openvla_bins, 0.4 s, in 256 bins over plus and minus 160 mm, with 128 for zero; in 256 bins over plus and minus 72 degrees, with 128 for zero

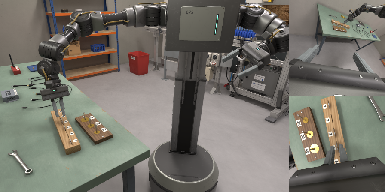R -376 81 891, 22 97 6, -85 22 -48, 16. L 355 -118 800, -87 47 16, -21 -64 74, 110. Camera 1375, 0 -91 -42

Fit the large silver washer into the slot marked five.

128 140 133 128 128 128 37 128 128 128 128 128 128 255
